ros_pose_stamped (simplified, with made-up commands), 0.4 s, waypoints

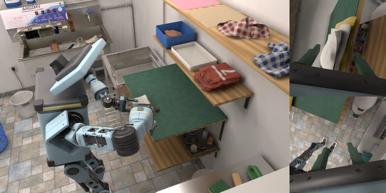R 401 -194 1053, 9 18 -98, 58 -81 -9, 50. L 429 189 918, 92 -33 -22, -24 -1 -97, 90. Base. Camera 147 -1102 2092, 21 74 -64, 95 -31 -5
right_pose: {position: {x: 0.4009, y: -0.1939, z: 1.0535}, orientation: {x: -0.949, y: -0.297, z: -0.072, w: 0.071}}
right_gripper: {position: 0.0505}
left_pose: {position: {x: 0.4293, y: 0.1886, z: 0.9175}, orientation: {x: -0.477, y: 0.620, z: -0.526, w: 0.334}}
left_gripper: {position: 0.0897}
base: {forward: 0.0000, left: 0.0000, turn_left: 0.000}

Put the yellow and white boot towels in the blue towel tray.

right_pose: {position: {x: 0.4011, y: -0.1940, z: 1.0537}, orientation: {x: -0.949, y: -0.297, z: -0.072, w: 0.071}}
left_pose: {position: {x: 0.4344, y: 0.1875, z: 0.9200}, orientation: {x: -0.492, y: 0.615, z: -0.510, w: 0.347}}
left_gripper: {position: 0.0857}
base: {forward: 0.0000, left: -0.0002, turn_left: 0.000}
